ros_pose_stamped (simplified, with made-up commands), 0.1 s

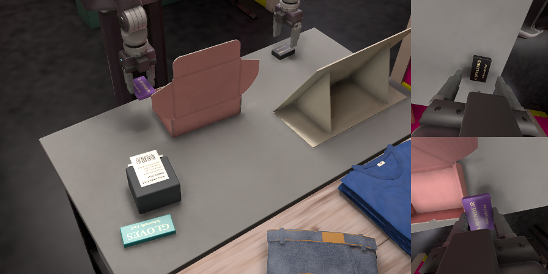R 391 -153 144, 0 -1 -100, 7 -100 1, 57. L 290 437 71, 0 0 -100, -99 -16 0, 78. Base. Camera 1474 -463 1029, -64 31 -71, 45 90 -1
right_pose: {position: {x: 0.3911, y: -0.1526, z: 0.1442}, orientation: {x: 0.999, y: 0.035, z: 0.000, w: 0.006}}
right_gripper: {position: 0.0566}
left_pose: {position: {x: 0.2899, y: 0.4368, z: 0.0714}, orientation: {x: 0.763, y: -0.647, z: 0.000, w: 0.003}}
left_gripper: {position: 0.0783}
base: {forward: 0.0000, left: 0.0000, turn_left: 0.000}

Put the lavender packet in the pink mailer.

right_pose: {position: {x: 0.3852, y: -0.0957, z: 0.1386}, orientation: {x: 1.000, y: 0.027, z: 0.002, w: 0.003}}
right_gripper: {position: 0.0544}
left_pose: {position: {x: 0.2897, y: 0.4370, z: 0.0712}, orientation: {x: 0.763, y: -0.647, z: 0.000, w: 0.003}}
